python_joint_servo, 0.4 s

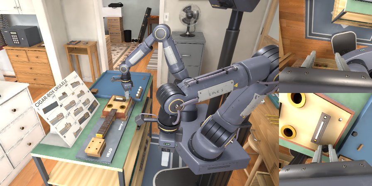R joints -4 24 -30 106 -10 46 -27, 386 -363 934, 0 0 -100, 18 -98 0, 18. L joints 35 -8 26 107 -16 78 -23, 300 320 1115, 1 -1 -100, -30 -96 1, 58. Torso joints 522. Base. Camera 436 727 1606, -11 -85 -51, -99 14 -2
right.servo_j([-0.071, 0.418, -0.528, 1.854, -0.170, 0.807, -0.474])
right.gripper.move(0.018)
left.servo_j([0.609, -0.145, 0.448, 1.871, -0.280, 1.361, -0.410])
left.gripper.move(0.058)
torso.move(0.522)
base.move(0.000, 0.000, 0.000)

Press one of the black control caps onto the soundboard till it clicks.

right.servo_j([-0.068, 0.419, -0.527, 1.855, -0.168, 0.802, -0.478])
right.gripper.move(0.033)
